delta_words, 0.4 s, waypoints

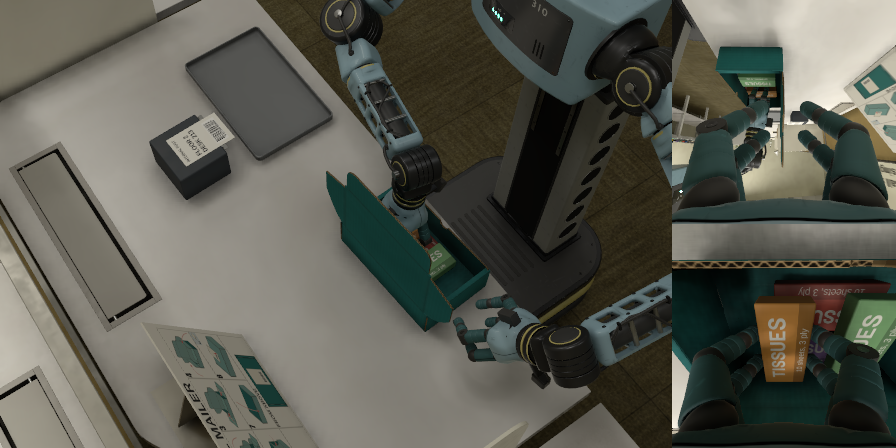R 91 1524 815, -11 99 -9, 62 0 -78, 44, tips 19 -29 131, 19 31 131, -19 31 131, -19 -30 131. L 202 1351 569, -47 71 53, -77 -3 -64, 32, tips 19 24 131, 19 -24 131, -19 -24 131, -19 24 131. Base. Camera 2316, -1 87 49, 100 2 0

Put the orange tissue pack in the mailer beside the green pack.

R up 1 away 1 tipaway 0 open 8t500495500i500505500m500505500r500495500 L right 0 tipaway 0 open 1t500500500i500500500m500500500r500500500 B500500500
